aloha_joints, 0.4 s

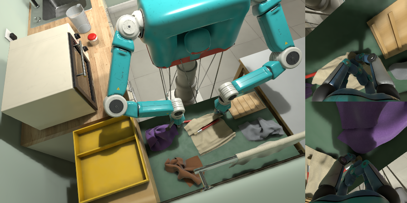R joints 52 39 -93 107 51 -67 -87, 305 -160 768, 0 1 -100, -100 10 0, 10, tips 0 -10 125, -17 0 78, 0 14 126, 11 0 101. L joints 45 26 -78 101 48 -82 8, 314 85 788, 0 0 -100, -25 97 0, 4, tips 0 7 120, -18 0 77, 0 -10 123, 11 0 98. Torso joints 538. Base. Camera 670 -264 1773, -48 0 -88, 25 96 -14
[0.783, 0.455, -1.366, 1.762, 0.833, -1.440, 0.144, 0.03, 0.000, 0.007, 0.120, -0.018, 0.000, 0.077, 0.000, -0.010, 0.123, 0.011, 0.000, 0.098, 0.900, 0.681, -1.620, 1.862, 0.894, -1.169, -1.515, 0.08, 0.000, -0.010, 0.125, -0.017, 0.000, 0.078, 0.000, 0.014, 0.126, 0.011, 0.000, 0.101, 0.538, 0.000, 0.000, 0.000]

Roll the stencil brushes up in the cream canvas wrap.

[0.833, 0.314, -1.423, 1.655, 0.834, -1.428, 0.015, 0.03, 0.000, 0.007, 0.120, -0.017, 0.000, 0.079, 0.000, -0.010, 0.123, 0.015, 0.000, 0.093, 0.900, 0.680, -1.620, 1.862, 0.894, -1.170, -1.514, 0.00, 0.000, -0.005, 0.122, -0.018, 0.000, 0.079, 0.000, 0.006, 0.122, 0.014, 0.000, 0.098, 0.538, 0.000, 0.000, 0.001]
